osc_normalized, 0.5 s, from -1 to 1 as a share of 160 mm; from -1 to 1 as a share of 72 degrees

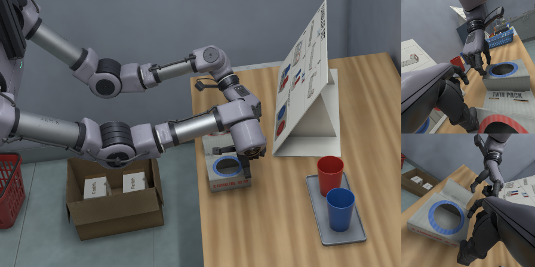R 619 -60 52, 0 -1 -100, 12 99 -1, 33, tips 15 13 111, 24 80 112, 5 44 74, -11 40 66, -27 37 59. L 629 67 60, 0 -38 -93, -59 75 -31, 34, tips 15 -13 112, 24 -80 112, 5 -43 74, -11 -40 66, -27 -38 59. Base. Camera 537 -1281 1253, -2 75 -66, 99 -8 -12

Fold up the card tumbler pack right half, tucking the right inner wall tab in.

[0.000, 0.000, 0.000, 0.000, 0.000, 0.000, 0.22, 0.000, 0.000, 0.000, 0.000, 0.000, 0.000, 0.000, 0.000, 0.000, 0.000, 0.000, 0.000, 0.000, 0.000, 0.000, 0.000, 0.112, 0.156, 0.000, 0.000, 0.000, 0.28, 0.000, 0.004, -0.008, 0.000, 0.000, 0.000, 0.000, 0.000, 0.000, 0.000, 0.000, 0.000, 0.000, 0.000, 0.000, 0.000, 0.000, 0.000]
